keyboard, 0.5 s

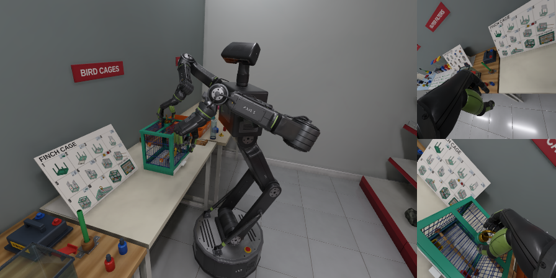R -224 407 1151, -5 100 -1, -100 -5 2, 43, tips 15 18 125, 21 75 125, 3 76 126, -13 76 122, -28 79 110. L -65 338 660, 0 100 0, 98 0 22, 10, tips 15 -29 125, 15 -64 126, 6 -43 74, -9 -40 66, -22 -39 60. Base. Camera 691, 2 41 91, 100 -5 0

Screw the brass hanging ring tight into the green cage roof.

R> d2 f1 w1 i3 q48 L> x1
